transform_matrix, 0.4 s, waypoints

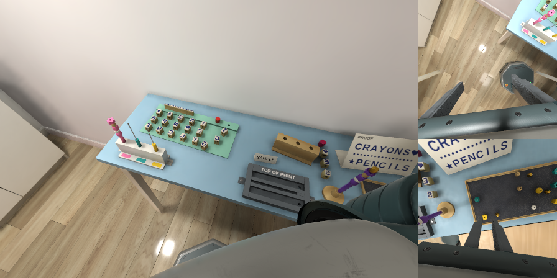R 42 -647 139, 1 1 -100, -82 -57 -1, 25. L 422 457 390, 0 0 -100, 0 -100 0, 128. Base. Camera 120 -26 636, 57 -21 -80, -35 -94 0
right matrix: 0.568 -0.823 0.007 0.042 -0.823 -0.568 0.007 -0.647 -0.002 -0.009 -1.000 0.139; gripper: 0.025
left matrix: 1.000 0.001 -0.001 0.422 0.001 -1.000 0.000 0.457 -0.001 0.000 -1.000 0.390; gripper: 0.128
base: 0.000 0.000 0.000

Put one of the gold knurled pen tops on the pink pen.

right matrix: 0.554 -0.832 0.000 0.001 -0.832 -0.554 -0.001 -0.663 0.001 0.001 -1.000 0.051
left matrix: 1.000 0.001 -0.001 0.423 0.001 -1.000 0.000 0.457 -0.001 0.000 -1.000 0.390
